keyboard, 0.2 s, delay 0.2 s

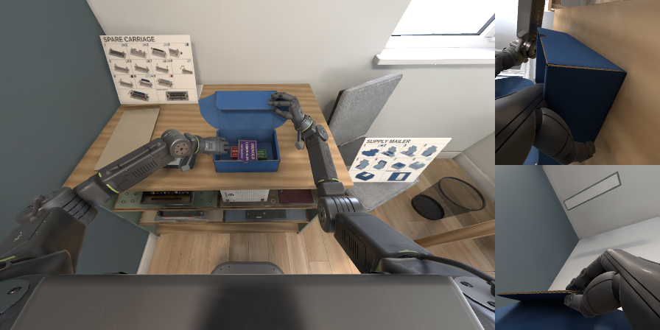R 83 340 497, -93 0 38, 0 -100 1, 3, tips 14 33 104, 19 46 107, 4 51 106, -13 58 107, -24 40 92. L -118 513 436, 0 80 60, -100 0 -1, 32, tips 13 -17 104, 17 -62 105, 4 -62 105, -11 -62 103, -23 -63 92. Base. Head 0 54. Camera 1340, 0 81 58, 100 0 0

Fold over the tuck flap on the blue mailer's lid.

R> z17 thumb -2 -7 1 index -1 1 -1 middle -1 5 -1 ring 0 6 -2 little 0 9 0
